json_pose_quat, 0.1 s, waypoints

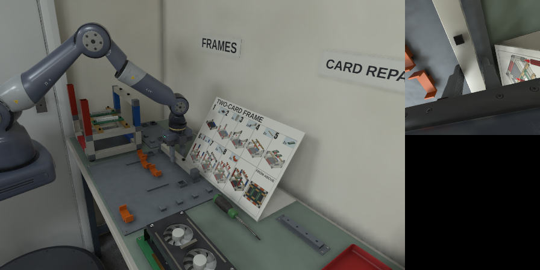R 547 -279 36, 0 0 -100, 98 -21 0, 32. Base. Camera -63 -953 547, 68 61 -41, 68 -73 5
{"arm": {"position": [0.547, -0.279, 0.036], "rotation": [0.001, -0.777, -0.629, 0.002], "gripper": 0.032}, "base": [0.000, 0.000, 0.000]}

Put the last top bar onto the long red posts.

{"arm": {"position": [0.546, -0.279, 0.036], "rotation": [0.003, -0.776, -0.631, 0.001], "gripper": 0.000}}
